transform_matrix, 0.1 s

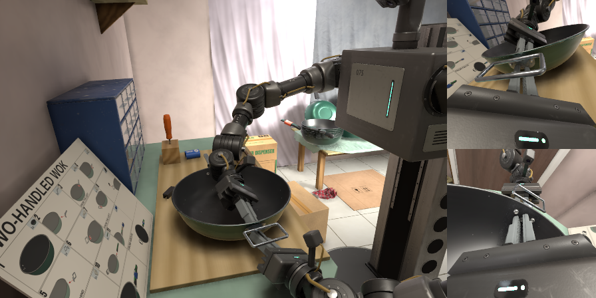R 557 211 76, -17 93 -32, 68 35 64, 8. L 555 242 62, 35 -94 2, -82 -32 -47, 7. Base. Camera 701 727 475, -15 -92 -36, -98 18 -5
right matrix: -0.711 0.682 -0.170 0.557 0.108 0.346 0.932 0.211 0.695 0.645 -0.320 0.076; gripper: 0.008
left matrix: -0.448 -0.822 0.351 0.555 -0.149 -0.318 -0.936 0.242 0.881 -0.472 0.020 0.062; gripper: 0.007
base: 0.000 0.000 0.000

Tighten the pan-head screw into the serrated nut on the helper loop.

right matrix: -0.291 0.942 -0.170 0.558 0.276 0.252 0.927 0.210 0.916 0.223 -0.334 0.074; gripper: 0.000
left matrix: -0.449 -0.822 0.351 0.555 -0.149 -0.318 -0.936 0.242 0.881 -0.473 0.021 0.061; gripper: 0.000
